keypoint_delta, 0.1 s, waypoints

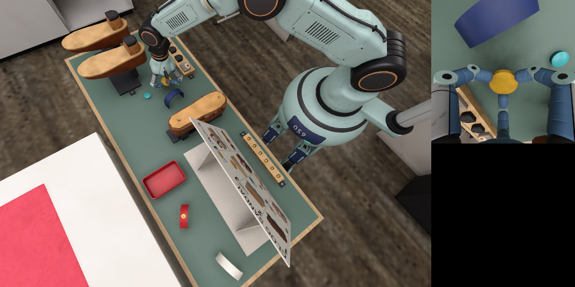R -155 718 537, 0 100 0, -98 0 18, 38, tips 0 -26 132, 23 14 132, -24 14 132. Base. Camera 746, 7 94 35, 100 -7 0

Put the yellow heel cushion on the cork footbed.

R525423424485500526517500475t500506497i493496496m507495496 B500501500
